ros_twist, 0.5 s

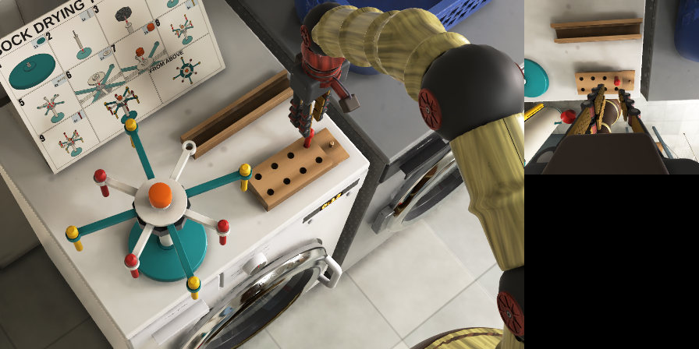R 575 -310 175, -1 2 -100, -24 -97 -1, 28. Base. Camera 253 343 1496, 22 -35 -91, -78 -62 5

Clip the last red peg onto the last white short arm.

twist: {linear: {x: 0.000, y: -0.022, z: -0.067}, angular: {x: 0.00, y: 0.00, z: 0.00}}
gripper: {position: 0.028}
cmd_vel: {linear: {x: 0.000, y: 0.000}, angular: {z: 0.000}}
